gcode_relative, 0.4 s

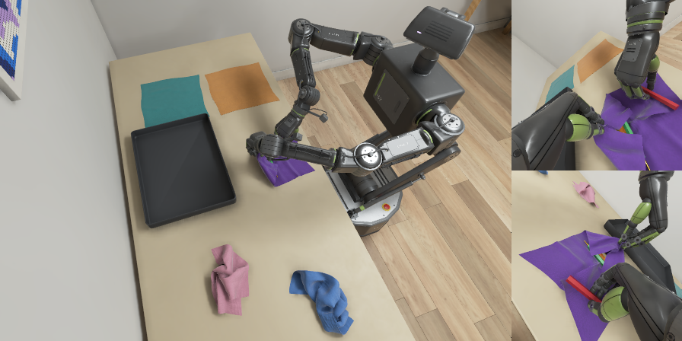R 485 -43 796, 1 2 -100, 93 37 1, 10, tips 15 33 124, 21 59 125, 4 57 125, -13 55 122, -27 55 109. L 615 6 864, 0 -4 -100, -5 100 -4, 0, tips 14 -41 126, 21 -54 127, 3 -50 127, -13 -47 122, -27 -49 109. Base. Camera 861 637 1835, -17 -49 -85, -95 32 0

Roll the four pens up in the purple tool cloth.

T1 G91 G1 X0.9 Y1.3 Z8.8 A0.1 B-0.1 C-3.1 S0.0
T2 G91 G1 X16.4 Y-0.8 Z-1.2
